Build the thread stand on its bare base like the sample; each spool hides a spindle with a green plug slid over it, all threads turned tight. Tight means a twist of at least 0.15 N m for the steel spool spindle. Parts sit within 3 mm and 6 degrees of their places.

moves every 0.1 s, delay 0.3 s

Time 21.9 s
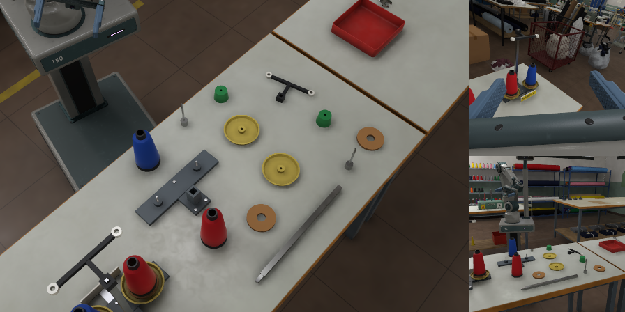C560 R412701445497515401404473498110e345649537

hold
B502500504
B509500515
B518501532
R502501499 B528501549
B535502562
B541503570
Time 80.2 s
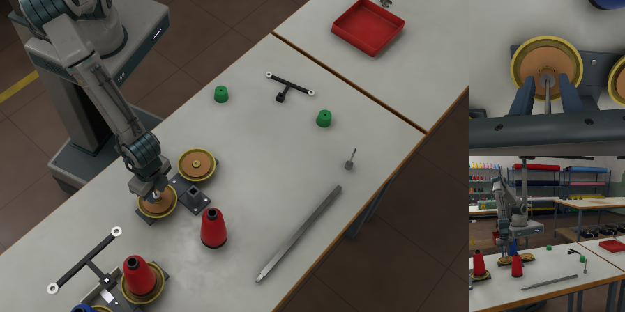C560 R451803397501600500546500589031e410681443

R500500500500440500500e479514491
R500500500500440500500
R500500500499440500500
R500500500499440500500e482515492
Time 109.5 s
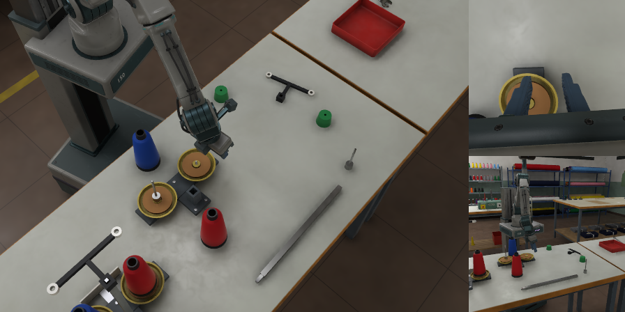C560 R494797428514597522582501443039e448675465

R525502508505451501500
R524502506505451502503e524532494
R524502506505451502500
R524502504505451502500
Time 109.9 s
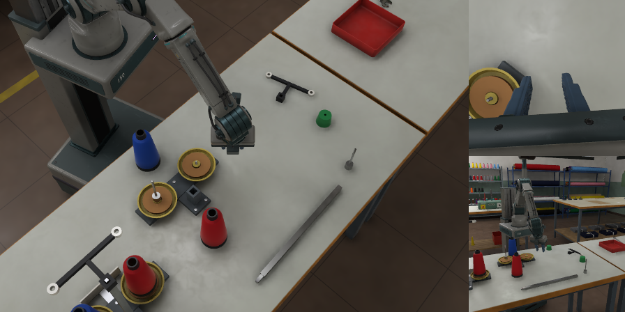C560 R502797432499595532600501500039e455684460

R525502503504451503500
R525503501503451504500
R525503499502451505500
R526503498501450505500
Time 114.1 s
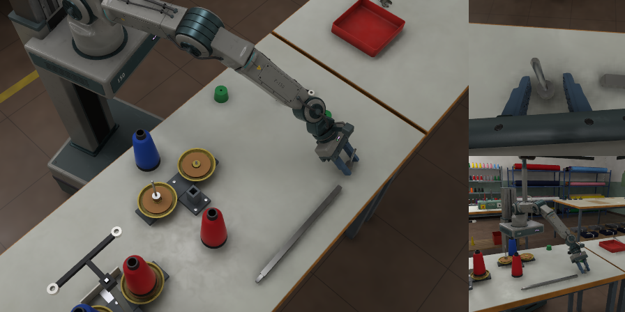C560 R588815425560572464448501415042e483724467

R500500500
R500497500
R500491500
R494484501500502500500
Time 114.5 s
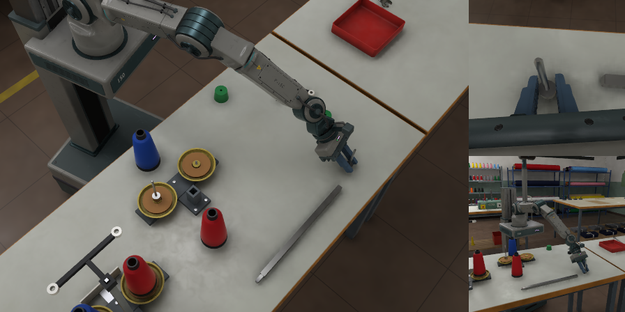C560 R588815425560572464448501415021e483724467

R483479501500504500500
R470481502500507500500e499457521
R461487501500509501500e496458521
R456495501500510501500e490465509
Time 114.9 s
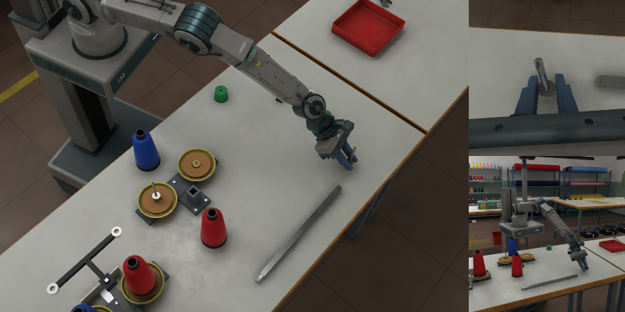C560 R587812425559572464447501415021e482721468

R450498501500511501500e481469494
R444497501501513500500
R441496502501513500500
R441496502500513500500
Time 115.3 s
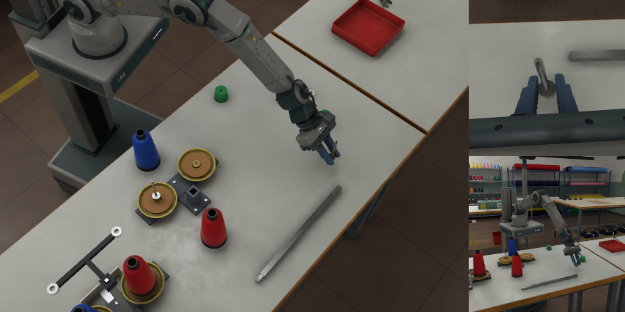C560 R571806426554572456437500422021e481705474

R440497502500514501500
R440497502500514501500
R440497502500514501500
R440497502500514500500
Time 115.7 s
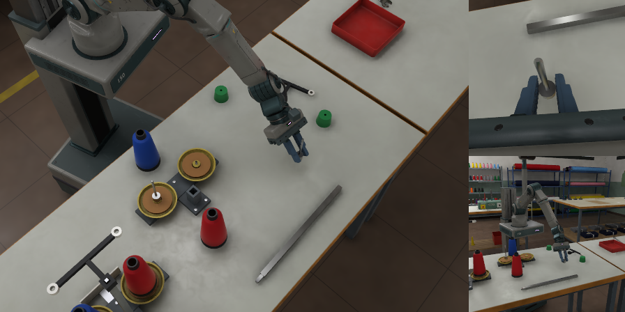C560 R548804426546572448424501435021e471693469

R440497501500514500500
R440497502500514501500
R440497502500514501500
R440497502500514501500
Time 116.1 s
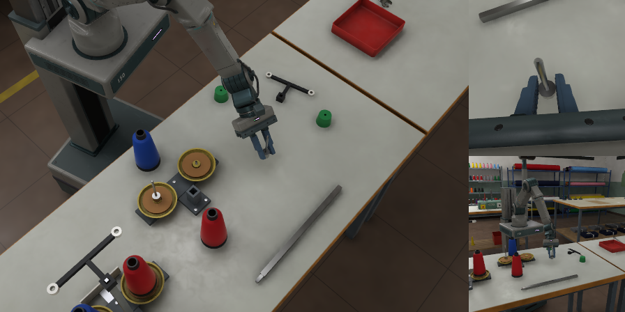C560 R527803427537572441415501448021e463684469

R440497502500514501500
R443497502500513501500
R450497502500512500500
R460498501500510500500
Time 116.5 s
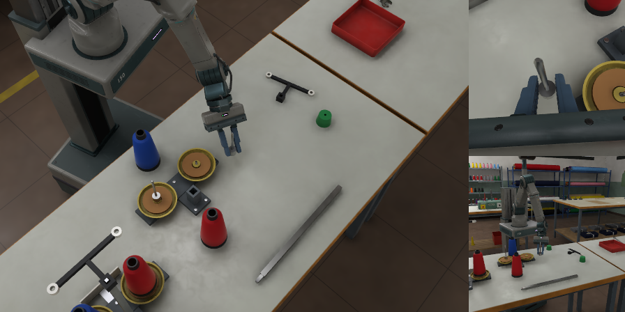C560 R503802428525572435406501465021e456678469

R472499501500507501500
R482499501500504501500e493497496
R490499501e495499496
Re498499498
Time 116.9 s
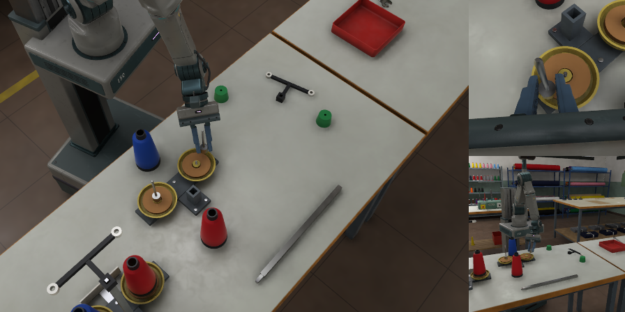C560 R482801429513572432402501481021e450674469

hold
R501500500
hold
hold
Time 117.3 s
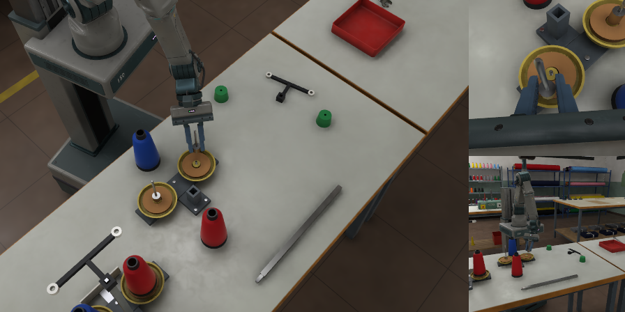C560 R478800429511572432401500484021e449673468

hold
R500500498
R500500496
R499501494
R499501494500500499500
R499501494
